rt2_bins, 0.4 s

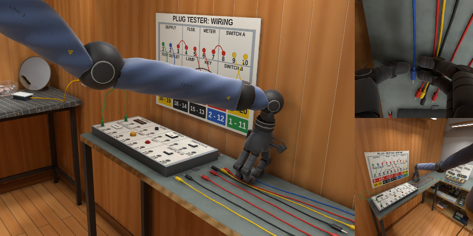R 991 -323 4, -9 13 -99, -97 -24 6, 13, tips 0 -19 159, 15 17 159, -15 17 160. Base. Camera 244 -1148 546, 47 83 -30, 87 -49 1

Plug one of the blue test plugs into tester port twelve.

0 128 128 128 128 128 128 247 128 132 128 128 125 127 128 125 128 128 128 128
